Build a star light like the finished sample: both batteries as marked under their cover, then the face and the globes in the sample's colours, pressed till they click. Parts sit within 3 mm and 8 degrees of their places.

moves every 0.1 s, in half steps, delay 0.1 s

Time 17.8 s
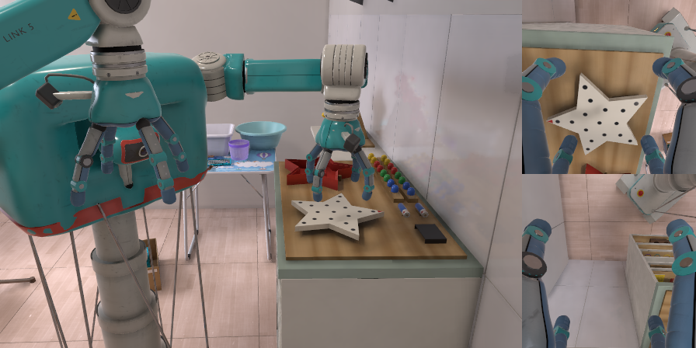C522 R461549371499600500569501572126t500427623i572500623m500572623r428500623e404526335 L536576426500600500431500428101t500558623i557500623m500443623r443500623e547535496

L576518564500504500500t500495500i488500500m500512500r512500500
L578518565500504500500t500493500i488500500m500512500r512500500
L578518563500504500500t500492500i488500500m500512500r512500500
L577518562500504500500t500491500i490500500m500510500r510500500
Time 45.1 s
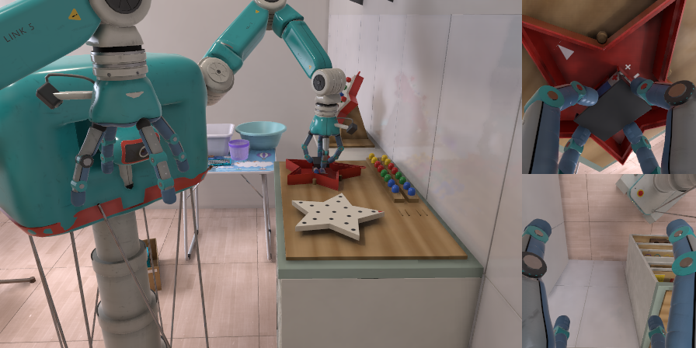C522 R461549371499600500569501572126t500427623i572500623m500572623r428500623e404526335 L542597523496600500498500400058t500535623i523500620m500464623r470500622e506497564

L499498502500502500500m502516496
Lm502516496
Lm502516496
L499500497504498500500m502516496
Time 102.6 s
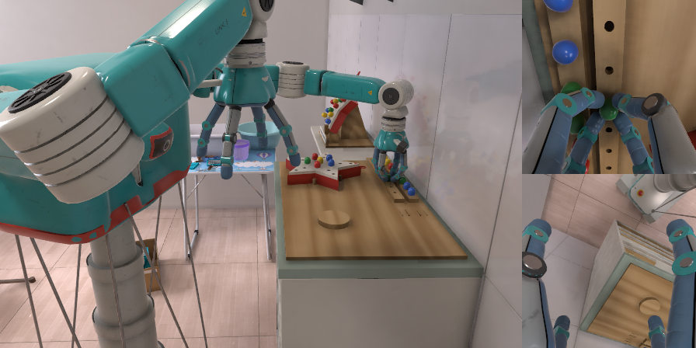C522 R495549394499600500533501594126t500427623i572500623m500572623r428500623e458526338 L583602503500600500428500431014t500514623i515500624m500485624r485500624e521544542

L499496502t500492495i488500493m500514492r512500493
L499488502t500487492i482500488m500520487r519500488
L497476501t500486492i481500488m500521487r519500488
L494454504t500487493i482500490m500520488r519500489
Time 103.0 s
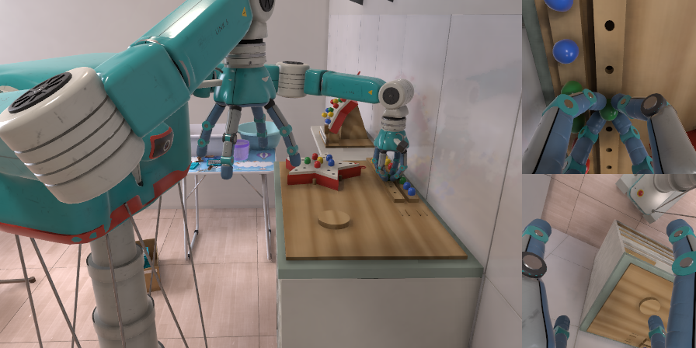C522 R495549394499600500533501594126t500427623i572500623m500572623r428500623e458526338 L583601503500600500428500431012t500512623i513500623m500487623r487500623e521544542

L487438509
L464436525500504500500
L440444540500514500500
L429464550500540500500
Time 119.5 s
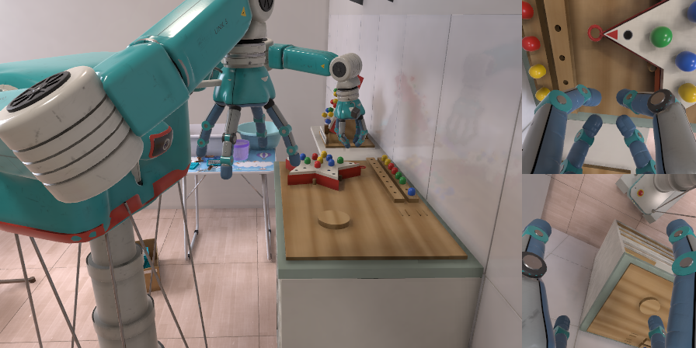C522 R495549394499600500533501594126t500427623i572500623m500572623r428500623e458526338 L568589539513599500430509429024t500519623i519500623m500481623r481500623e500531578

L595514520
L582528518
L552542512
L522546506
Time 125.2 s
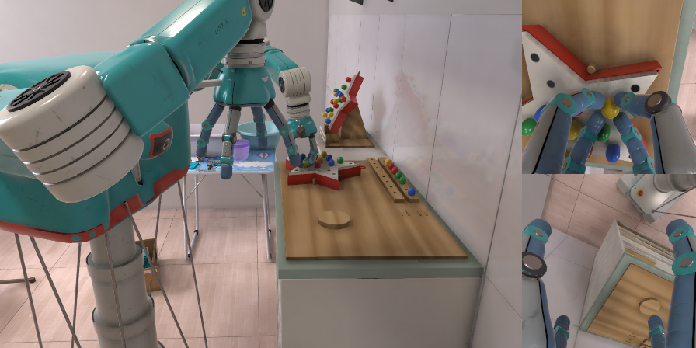C522 R495549394499600500533501594126t500427623i572500623m500572623r428500623e458526338 L529594515514599499425510434017t500516623i515500623m500485623r484500624e495530582

L549468495i503500501m500497501r497500500
L578478491500498500500
L596488489500496500500t500501500m500498500
L604494488500496500500i501500500m500499500
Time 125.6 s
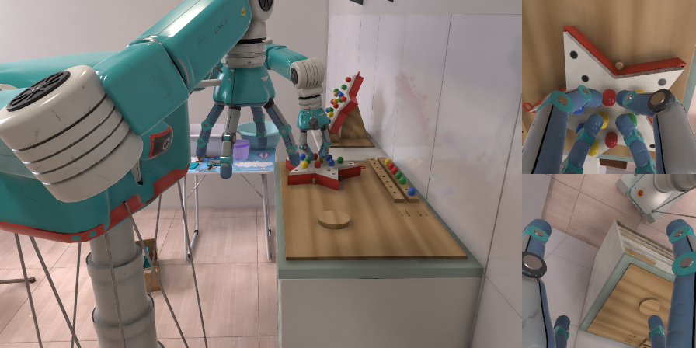C522 R495549394499600500533501594126t500427623i572500623m500572623r428500623e458526338 L539589513514599499426510434022t500518623i518500623m500482623r481500623e499530579

L605496489501496498500
L605498489501496498500
L605498489
L604500488501498498500
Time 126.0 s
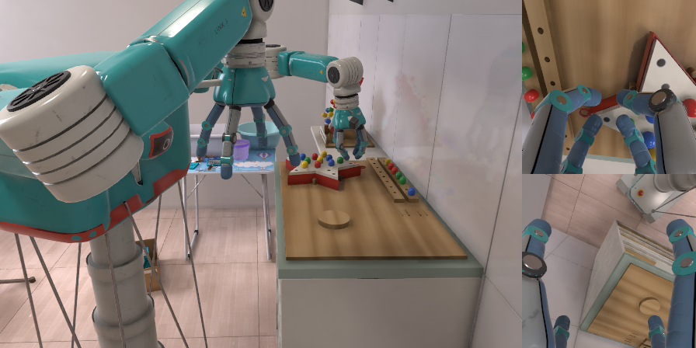C522 R495549394499600500533501594126t500427623i572500623m500572623r428500623e458526338 L562589511514599499428509431024t500519623i519500623m500481623r481500623e509535568

L603502490501496498500
L596514491
L580528492
L549542495
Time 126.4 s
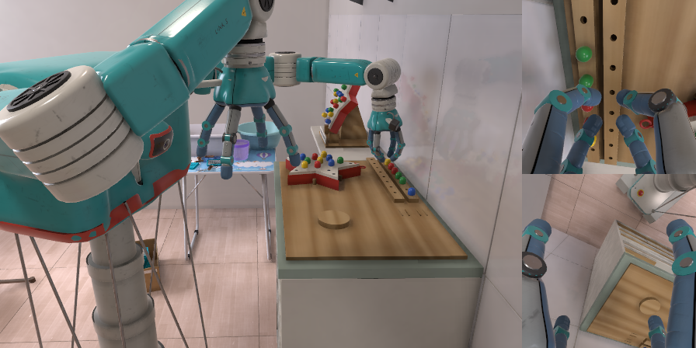C522 R495549394499600500533501594126t500427623i572500623m500572623r428500623e458526338 L582590508513599500429509430024t500519623i519500623m500481623r481500623e518539551

L521546499
L504536502
L500520500
L500508500
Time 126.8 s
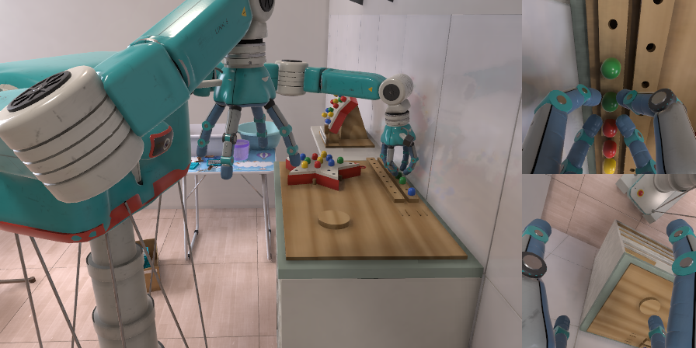C522 R495549394499600500533501594126t500427623i572500623m500572623r428500623e458526338 L591599507513599500429510430024t500519623i519500623m500481623r481500623e520543544

hold
hold
hold
hold
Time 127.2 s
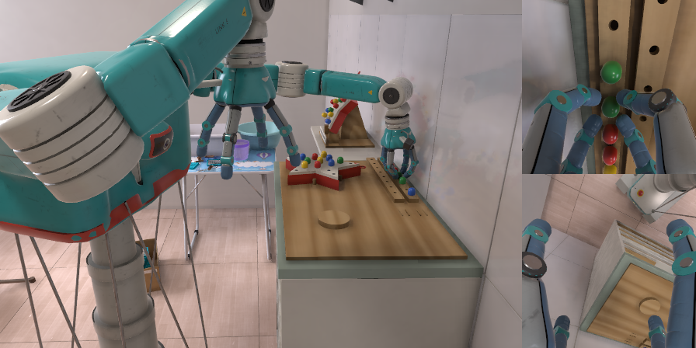C522 R495549394499600500533501594126t500427623i572500623m500572623r428500623e458526338 L591601507514599500429510430024t500519623i519500623m500481623r481500623e521544544

hold
L497500501t500493501i492500500m500505500r505500500
L497502501t500490501i490500500
Lt500495500i494500500m500505500r506500500
L498498499i497500500m500506500r506500500
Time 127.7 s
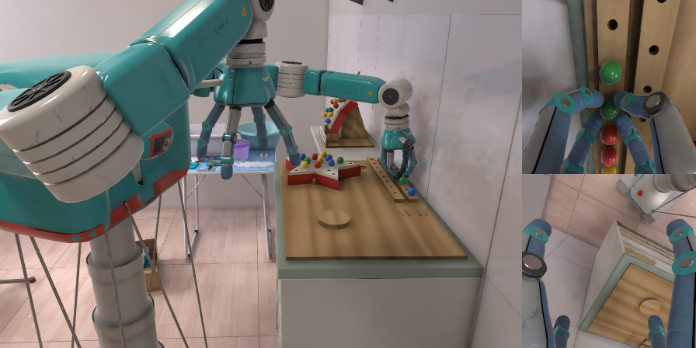C522 R495549394499600500533501594126t500427623i572500623m500572623r428500623e458526338 L591601507514599500429510430016t500514624i514500624m500484623r484500624e520544544

Lt500497499i497500499m500502499r502500499
Lt500491496i489500494m500509495r508500495
L497490501t500487494i482500490m500515491r514500491
L497478501i484500491r514500492
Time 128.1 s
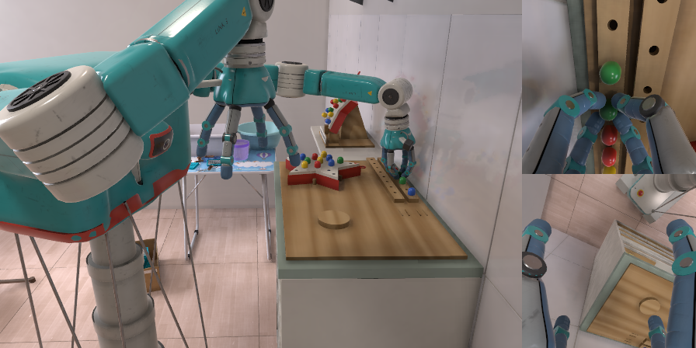C522 R495549394499600500533501594126t500427623i572500623m500572623r428500623e458526338 L591601507514599500429510430014t500513624i514500624m500485624r486500624e520544544

L495456502
L487440500r513500493
L462434501498502499500
L432442502500504500500
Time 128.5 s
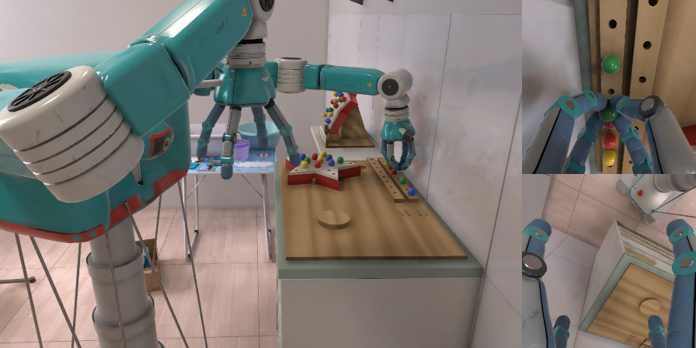C522 R495549394499600500533501594126t500427623i572500623m500572623r428500623e458526338 L590596507514599500429510430012t500511623i512500623m500486623r486500623e520541546

L411462505500516500500i484500491m500516492r514500493
L402480505499528502500t500487493i482500489m500518490r516500491
L397492505499536502500t500486492i480500488m500519489r518500490
Re500502500 L398498504499538502500i479500487m500520488e459480562
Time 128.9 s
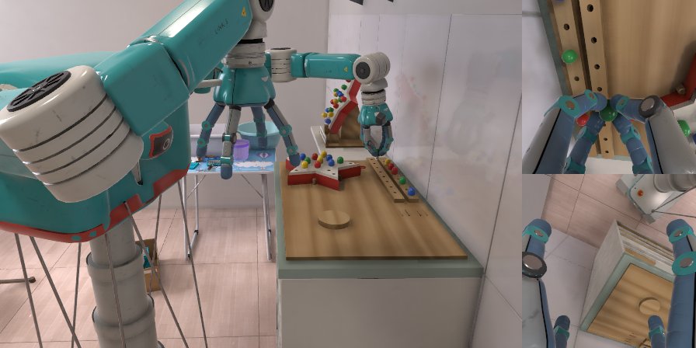C522 R495549394499600500533501594126t500427623i572500623m500572623r428500623e458526338 L573586508515599498422510438012t500511623i512500623m500486623r487500623e514536561

L404500505499536502500t500486492
L414500503499532502500i480500488
L430504502500522500500
L445506502500510500500t500488493i482500490m501517490r516500491
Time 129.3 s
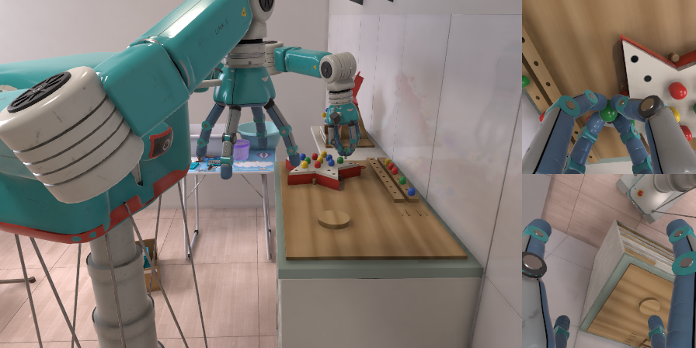C522 R495549394499600500533501594126t500427623i572500623m500572623r428500623e458526338 L555586509514599495410510458012t500511623i512500623m500486623r487500623e505532573

L463506502t500490495i485500492m501514493r513500494
L479506501
L493504501
L497500501501502503500m501515492r513500493
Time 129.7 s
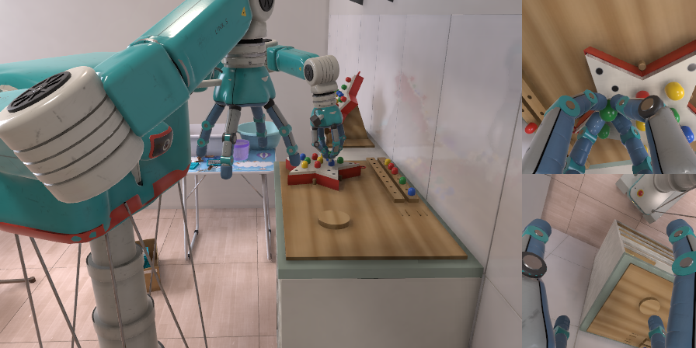C522 R495549394499600500533501594126t500427623i572500623m500572623r428500623e458526338 L545587509513599494407510465012t500511623i512500623m500485623r486500623e502531576

hold
L498498499500500500500
hold
hold
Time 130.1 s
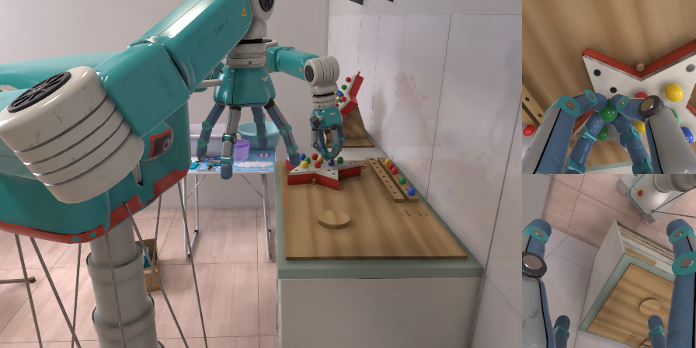C522 R495549394499600500533501594126t500427623i572500623m500572623r428500623e458526338 L545588509513599494407510465012t500511623i512500623m500485623r486500623e502531576

L499508502
L498520499
L498528499
L500528500
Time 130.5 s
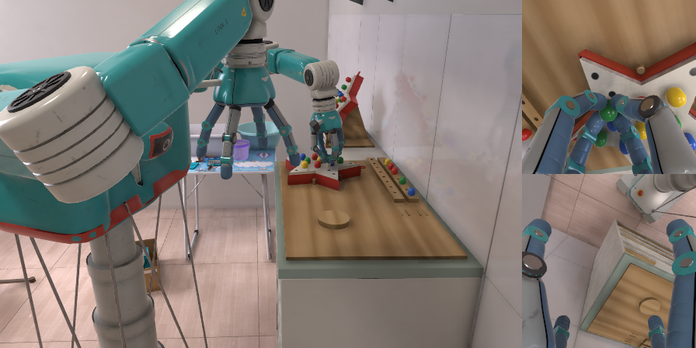C522 R495549394499600500533501594126t500427623i572500623m500572623r428500623e458526338 L545591509512599494407510465012t500511623i512500623m500485623r486500623e502532576

L499522502
L497516501
hold
Lm501515492
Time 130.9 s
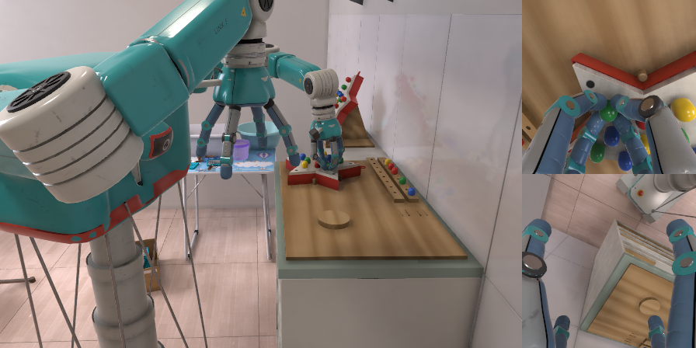C522 R495549394499600500533501594126t500427623i572500623m500572623r428500623e458526338 L545596509513599494407510465012t500511624i512500623m500486623r487500623e503535576

Lt500488493i483500490m501516491r515500492
Lt500487492i481500489m501518490r517500490
Lt500489494i485500492m501514493r514500493
Lt500496499i495500498m500505498r505500498
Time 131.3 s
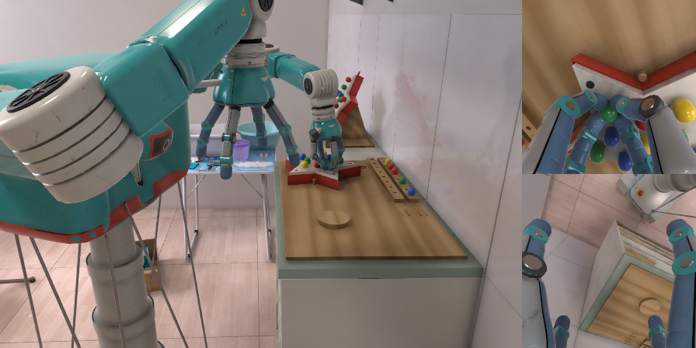C522 R495549394499600500533501594126t500427623i572500623m500572623r428500623e458526338 L544596509513599494407510465012t500511623i512500623m500486623r487500623e503535576

Lt500501500i501500500m500499500r499500500
L500500500t500502500i502500500m500498500r498500500
L500498500t500503500i503500500m500497500r497500500
L499488502t500504500i504500500m500496500r496500500
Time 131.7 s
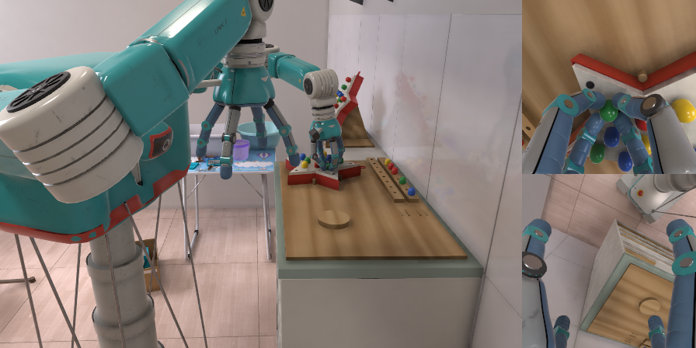C522 R495549394499600500533501594126t500427623i572500623m500572623r428500623e458526338 L545596509513599494407510465016t500514624i514500624m500484623r485500623e503535576

L503476504t500507499i505500499m500496500r495500500
L521468508500498500500t500504499m500499500r497500500
L544466515500494500500r499500500
L570474525500482500500i501500500
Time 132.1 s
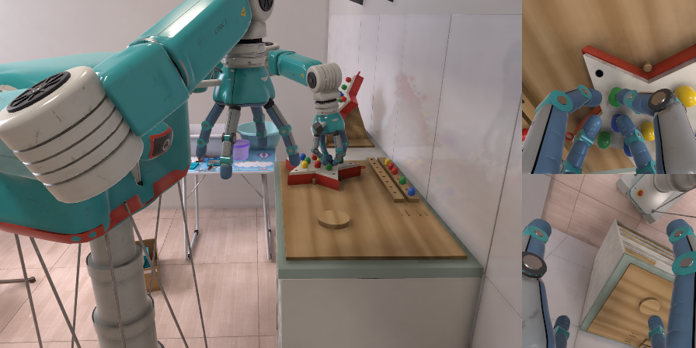C522 R495549394499600500533501594126t500427623i572500623m500572623r428500623e458526338 L548591510513599494407510464025t500520623i519500623m500481623r481500623e503533575

L589484532501468498500
L596492536500462500500
L599496535500460500500m500499500
L599500535501464498500
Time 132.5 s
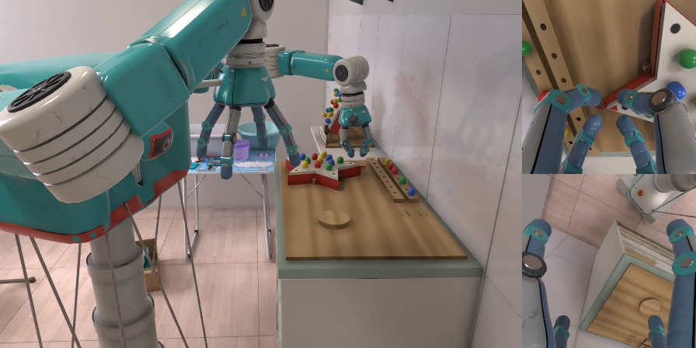C522 R495549394499600500533501594126t500427623i572500623m500572623r428500623e458526338 L567589517513599497418509444024t500519623i519500623m500481623r481500623e507534571

L597504534501472498500
L587516531501484498500
L574530527501494498500
L547542518
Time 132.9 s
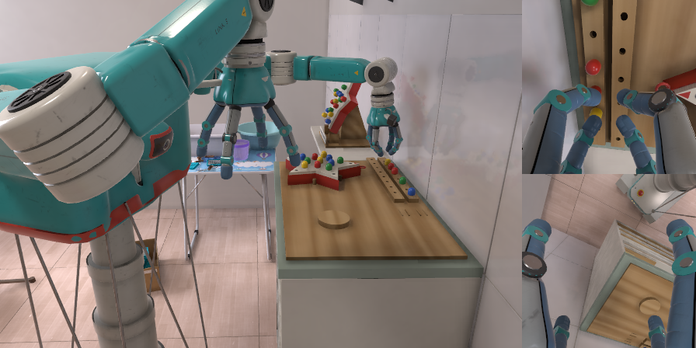C522 R495549394499600500533501594126t500427623i572500623m500572623r428500623e458526338 L585590523513599499429509431025t500519623i519500623m500481623r481500623e514538559

L518546509
L503536504
L499522502
L498508499
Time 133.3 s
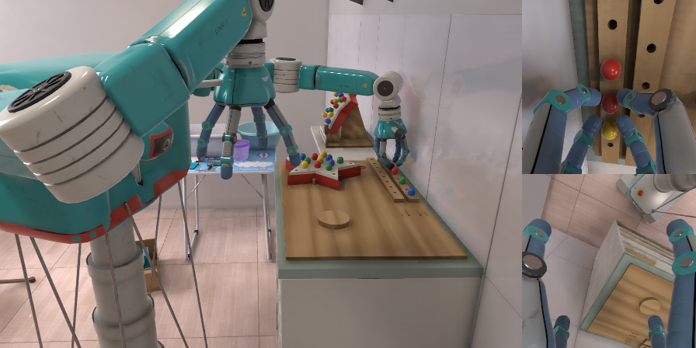C522 R495549394499600500533501594126t500427623i572500623m500572623r428500623e458526338 L591600525513599500429509430025t500519623i519500623m500480623r481500623e517543554

hold
hold
hold
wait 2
L497500501t500492500i492500500m500508500r508500500
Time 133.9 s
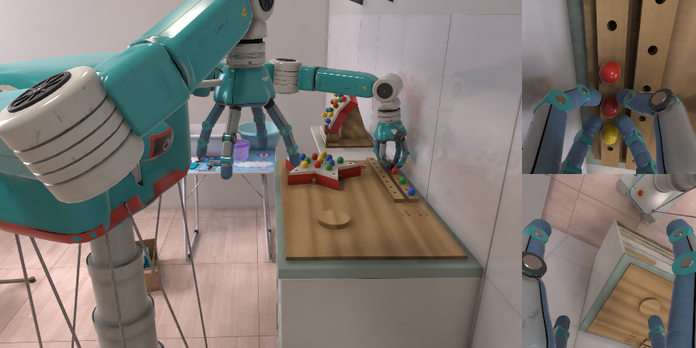C522 R495549394499600500533501594126t500427623i572500623m500572623r428500623e458526338 L591601525514599500429510430025t500519623i519500623m500480623r481500623e517543554

L497502501t500498499i498500499m500502499r503500499
Lt500494497i491500496m500509496r509500496
Lt500496500i496500500m500504500r505500500
Lt500498501i502500501m500502501r498500501
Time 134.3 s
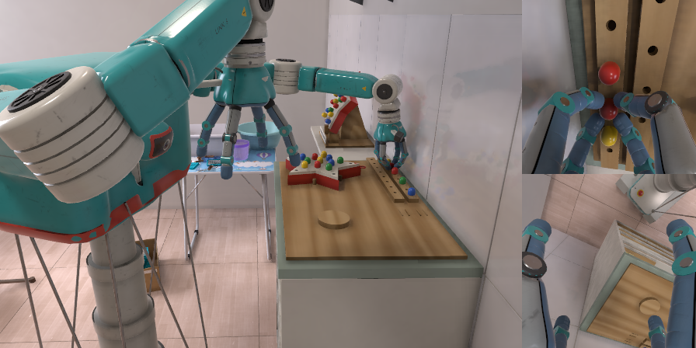C522 R495549394499600500533501594126t500427623i572500623m500572623r428500623e458526338 L591602525514599500429510430016t500515622i515500622m500485622r486500622e517543554

L500494500t500500499i497500499m500502499r503500499
L500488500t500495496i489500494m500510494r511500494
L497474501t500489493i483500490m500517489r517500490
L491450500t500490494i485500491m500515491r515500491
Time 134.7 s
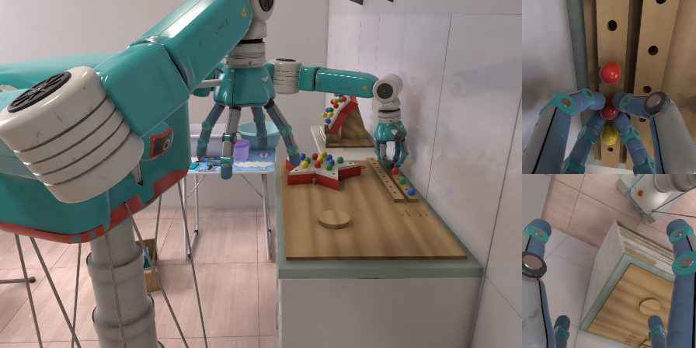C522 R495549394499600500533501594126t500427623i572500623m500572623r428500623e458526338 L591601525514599500429510430014t500514622i514500622m500487622r487500622e517543554

L481432497i486500492
L451432496
L419446492
L404470491
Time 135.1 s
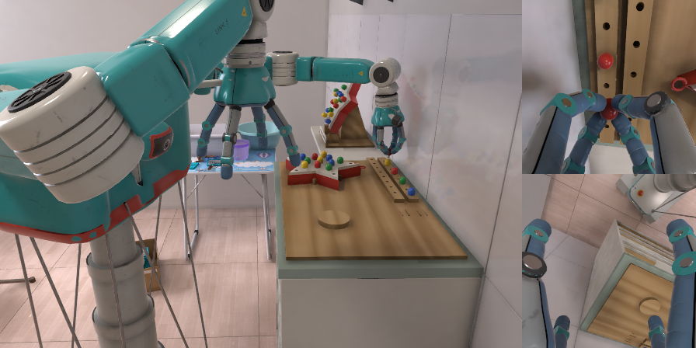C522 R495549394499600500533501594126t500427623i572500623m500572623r428500623e458526338 L587589525514599500429510430012t500513621i513500621m500488621r488500621e515537559

L404490491
L418502491
L435506493
L458508495
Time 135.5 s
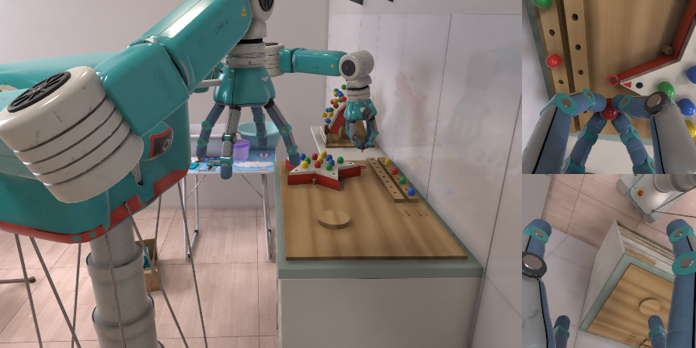C522 R495549394499600500533501594126t500427623i572500623m500572623r428500623e458526338 L568586523515599500429510430012t500513621i513500621m500488621r488500621e506533572

L477508498
hold
hold
L497498501
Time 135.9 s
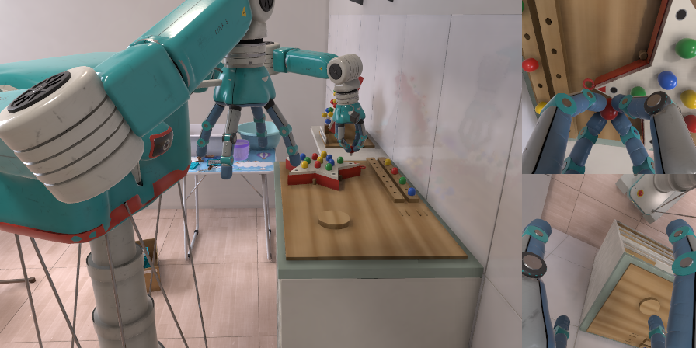C522 R495549394499600500533501594126t500427623i572500623m500572623r428500623e458526338 L562588522514599500429510430012t500513621i513500621m500488621r488500621e503533575

hold
L497500501
L500508500
L500518500
L500524500i487500493m500515491r513500493e500504500
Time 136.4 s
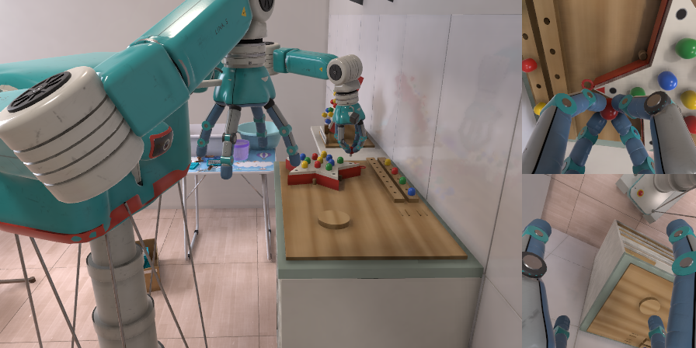C522 R495549394499600500533501594126t500427623i572500623m500572623r428500623e458526338 L562589522514599500429510430012t500513621i513500621m500488621r488500621e504533575

L498526499
L498520499
L497514501
L497508501
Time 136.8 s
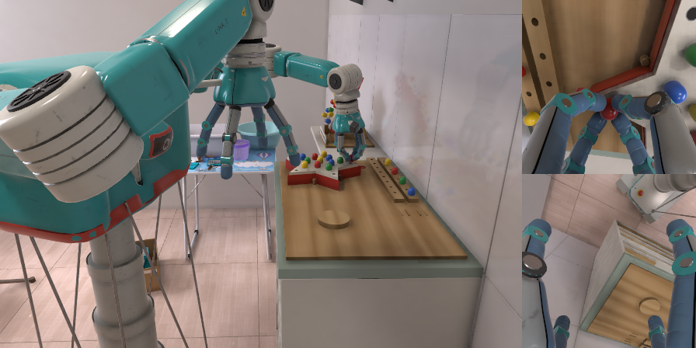C522 R495549394499600500533501594126t500427623i572500623m500572623r428500623e458526338 L562595522514599500429510430012t500513621i513500621m500488621r488500621e504535574

hold
hold
hold
L500498500t500495498i493500497m500508496r507500497
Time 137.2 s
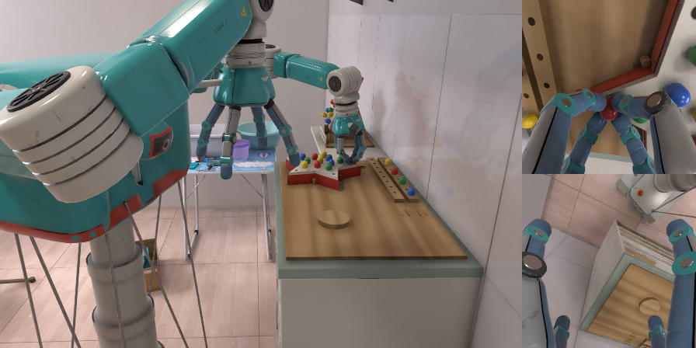C522 R495549394499600500533501594126t500427623i572500623m500572623r428500623e458526338 L562596522514599500429510430012t500513621i513500621m500488621r488500621e504535574

L500496500t500499500i499500500m500500501r501500500
Lt500501500i502500500m500498500r499500500
L500496500t500501500r499500500
L499488502t500501499
L501478498r500500499
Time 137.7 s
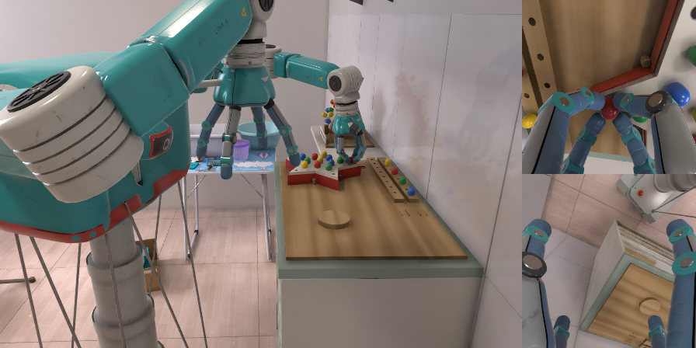C522 R495549394499600500533501594126t500427623i572500623m500572623r428500623e458526338 L562595522514599500429510430016t500515622i515500621m500486621r485500622e504535574

L516468486
L536468471t500501501i502500501m500498501r497500500
L559476453t500502501i503500501m500497501r496500501
L572488439t500503502m500496502
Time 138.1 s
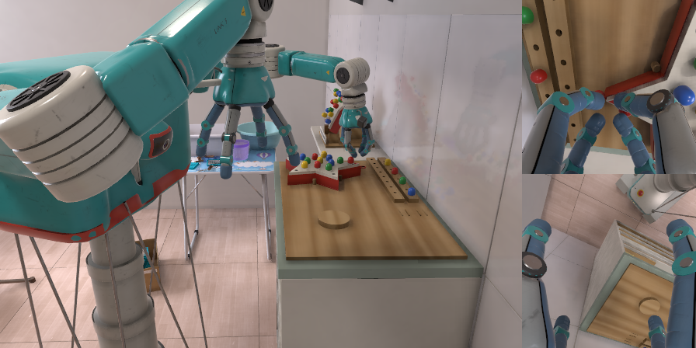C522 R495549394499600500533501594126t500427623i572500623m500572623r428500623e458526338 L567590518514599500429510430017t500516622i515500622m500485621r484500622e507534571

L579496434i503500501
L578502436t500502501r498500501
L570516443
L559530453m500499500
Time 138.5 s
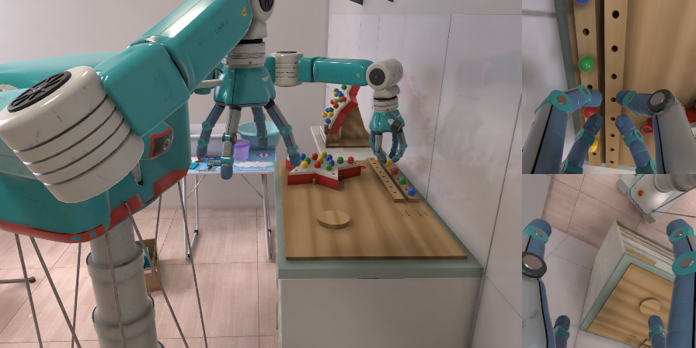C522 R495549394499600500533501594126t500427623i572500623m500572623r428500623e458526338 L582589505513599500429509430023t500518623i518500623m500482623r482500623e518538551

L536540471
L514544489
L503536499
L497522501
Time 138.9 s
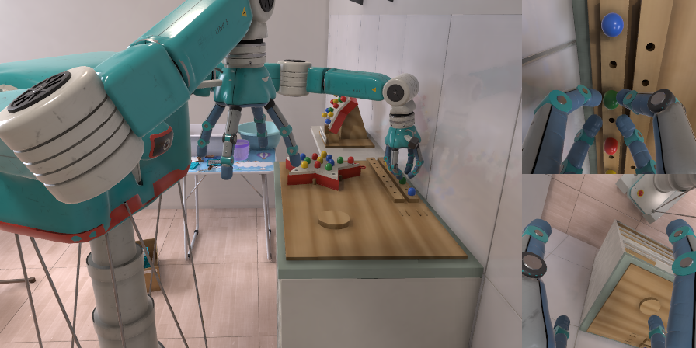C522 R495549394499600500533501594126t500427623i572500623m500572623r428500623e458526338 L591599498513599500429510430024t500519623i519500623m500481623r481500623e522542538

hold
L497500501
hold
hold
hold
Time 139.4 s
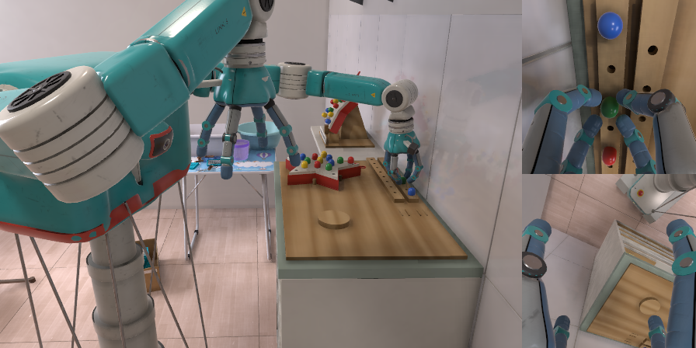C522 R495549394499600500533501594126t500427623i572500623m500572623r428500623e458526338 L591601498514599500429510430024t500519623i519500623m500481623r481500623e522544538

hold
L500498500t500495500i492500500m500508500r508500500
L498500499i491500500m500510500r510500500
L498500499t500495500i495500500m500505500r505500500
Lt500495500i499500500m500503500
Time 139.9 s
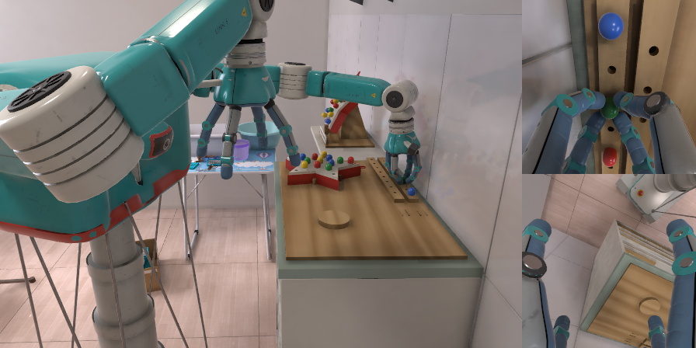C522 R495549394499600500533501594126t500427623i572500623m500572623r428500623e458526338 L591601498514599500429510430016t500516623i514500623m500486623r486500624e522544538

Lt500495498i492500496m500508496r508500496
L497498501t500491494i484500491m500515491r516500491
L497490501t500487491i479500487m500521487r522500487
L497476501t500487492i480500488r521500488
L496452505t500488493m500519488r520500488
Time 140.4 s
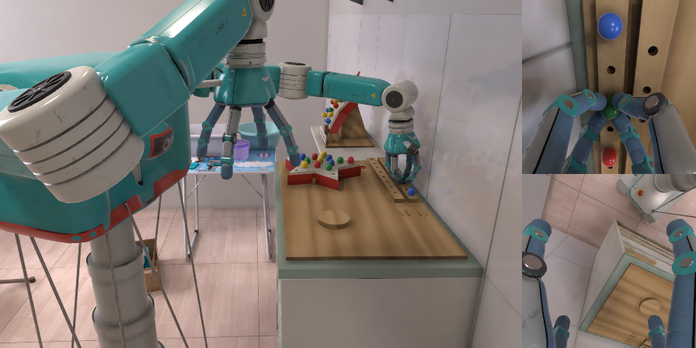C522 R495549394499600500533501594126t500427623i572500623m500572623r428500623e458526338 L591601498514599500429510430012t500514623i513500623m500488623r487500623e522544538

L488434512
L466434533
L445446553500502500500
L431466569500508500500
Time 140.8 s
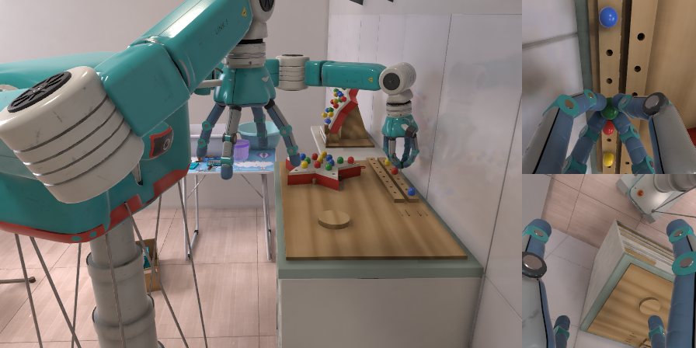C522 R495549394499600500533501594126t500427623i572500623m500572623r428500623e458526338 L589591500514599500429510430011t500513622i512500623m500488623r487500623e521538544

L426484575500512500500
L423494576499516502500
L424496574499518502500
L423496576500518500500
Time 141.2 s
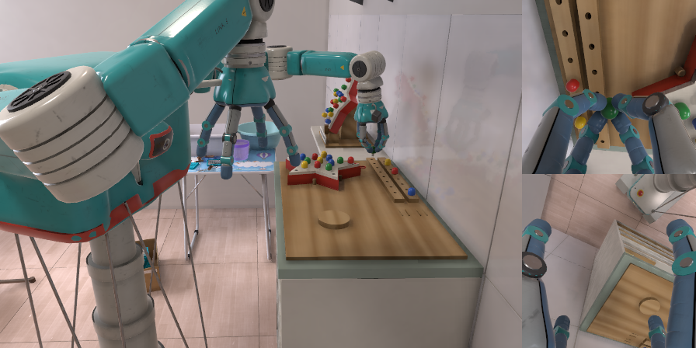C522 R495549394499600500533501594126t500427623i572500623m500572623r428500623e458526338 L575586515515599499425511435011t500513622i512500623m500488623r487500623e510534566

L424496574500518500500
L427498571499518502500
L435500564499514502500
L447504554501508503500
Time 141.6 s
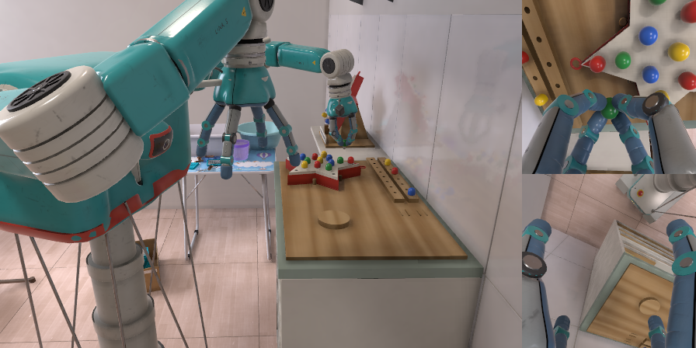C522 R495549394499600500533501594126t500427623i572500623m500572623r428500623e458526338 L557586533514599497416510447011t500513622i512500623m500488623r487500623e495528582

L457506542502504501500
L472508526500502500500
L484508514
L495504506499500502500
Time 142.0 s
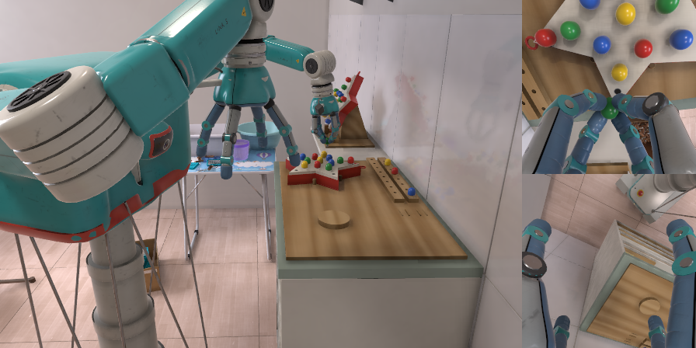C522 R495549394499600500533501594126t500427623i572500623m500572623r428500623e458526338 L548587542514599496414510451011t500513622i512500623m500488623r487500623e484522588

hold
hold
hold
L497508501
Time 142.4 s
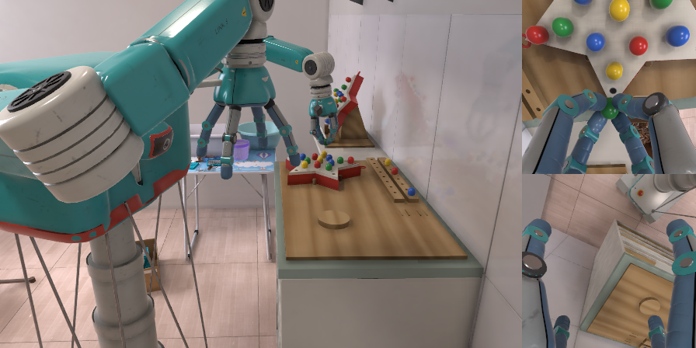C522 R495549394499600500533501594126t500427623i572500623m500572623r428500623e458526338 L547588542513599496413510451011t500513622i512500623m500488623r487500623e484522589

L499518502
L500524500
L500524500
L500520500
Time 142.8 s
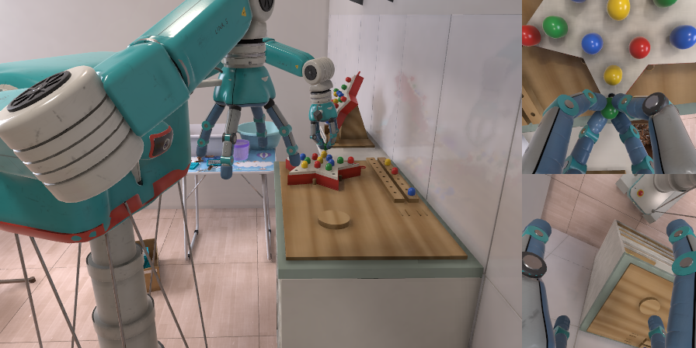C522 R495549394499600500533501594126t500427623i572500623m500572623r428500623e458526338 L548592543513599496413510451011t500513622i512500623m500488623r487500623e484523589

L498514499
L497508501
hold
hold
